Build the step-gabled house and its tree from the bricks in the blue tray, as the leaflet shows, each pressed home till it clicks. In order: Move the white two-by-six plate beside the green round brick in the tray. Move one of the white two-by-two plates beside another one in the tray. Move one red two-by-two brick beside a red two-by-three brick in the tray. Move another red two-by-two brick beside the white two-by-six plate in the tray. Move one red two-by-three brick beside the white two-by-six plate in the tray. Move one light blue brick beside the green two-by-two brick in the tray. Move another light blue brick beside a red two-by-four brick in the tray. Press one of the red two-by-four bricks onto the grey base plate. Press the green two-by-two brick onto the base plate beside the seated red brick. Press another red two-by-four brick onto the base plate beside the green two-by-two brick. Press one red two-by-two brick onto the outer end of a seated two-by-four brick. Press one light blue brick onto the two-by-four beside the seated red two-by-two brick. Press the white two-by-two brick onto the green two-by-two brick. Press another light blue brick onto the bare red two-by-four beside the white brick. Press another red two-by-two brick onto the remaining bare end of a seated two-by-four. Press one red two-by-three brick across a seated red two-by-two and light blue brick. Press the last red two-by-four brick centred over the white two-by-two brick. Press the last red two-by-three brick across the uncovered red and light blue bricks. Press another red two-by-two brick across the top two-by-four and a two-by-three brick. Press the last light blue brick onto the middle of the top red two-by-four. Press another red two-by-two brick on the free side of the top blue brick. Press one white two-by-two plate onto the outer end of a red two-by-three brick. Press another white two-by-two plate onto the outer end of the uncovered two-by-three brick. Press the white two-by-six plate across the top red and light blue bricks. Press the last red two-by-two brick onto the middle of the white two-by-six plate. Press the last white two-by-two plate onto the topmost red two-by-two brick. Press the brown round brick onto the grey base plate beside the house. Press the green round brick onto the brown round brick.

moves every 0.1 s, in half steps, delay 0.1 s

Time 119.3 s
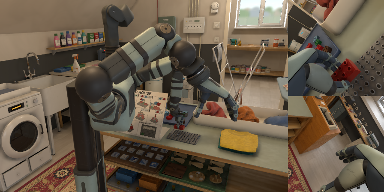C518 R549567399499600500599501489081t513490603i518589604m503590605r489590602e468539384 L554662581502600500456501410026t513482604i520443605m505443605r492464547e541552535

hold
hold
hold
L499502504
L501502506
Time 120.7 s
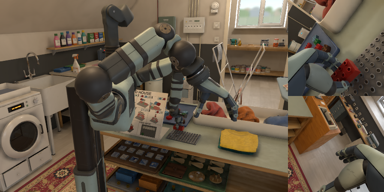C518 R549567399499600500599501489081t513490603i518589604m503590605r489590602e468539384 L553665581500600500454500411026t512482604i520443605m505442605r492464547e542556535

L496518502
L499514502
L499514502
L497512500
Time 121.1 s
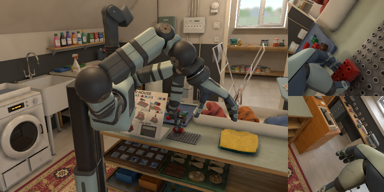C518 R549567399499600500599501489081t513490603i518589604m503590605r489590602e468539384 L552668581500600501453501411026t512482604i520443605m505442605r492464547e543559534

hold
hold
L497504500499498502500
L497504500499494502500
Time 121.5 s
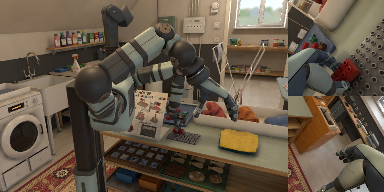C518 R549567399499600500599501489081t513490603i518589604m503590605r489590602e468539384 L552669581500600501454501411026t512482604i520443605m505442605r492464547e543559535

hold
L499504502
Lt503481495i498510498m500508497
hold
hold
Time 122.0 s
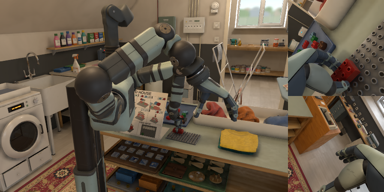C518 R549567399499600500599501489081t513490603i518589604m503590605r489590602e468539384 L552669581500600500456500410026t512482604i520443606m506442605r492464547e543559535

L499508502t504473491i498514496m499512496
L499510502t505470489i498516495m499513495
L497514500t505468488i498517495m499515495
L497518500
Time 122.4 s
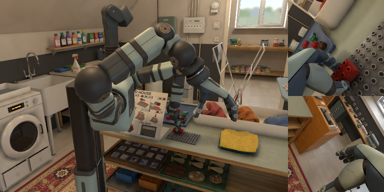C518 R549567399499600500599501489081t513490603i518589604m503590605r489590602e468539384 L552669581500600501456501410025t512481604i519443606m505442605r492464547e544560534

L497524500m499515494
L497528500
L497532500
L497530500
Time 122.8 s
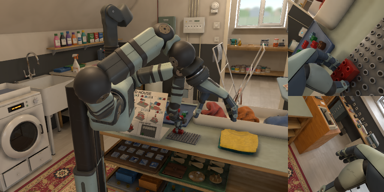C518 R549567399499600500599501489081t513490603i518589604m503590605r489590602e468539384 L552671581500600501456501410025t511481604i519444606m505443604r492464547e544561535

L496530499497500500500
L496526499
L497516500
L497506500
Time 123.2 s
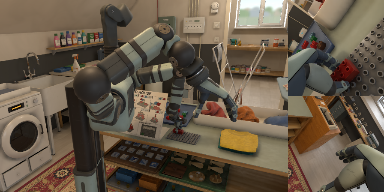C518 R549567399499600500599501489081t513490603i518589604m503590605r489590602e468539384 L552671581501600501455501411025t511482604i519444605m504444604r492464547e544561535

L497504500
hold
hold
L497504500
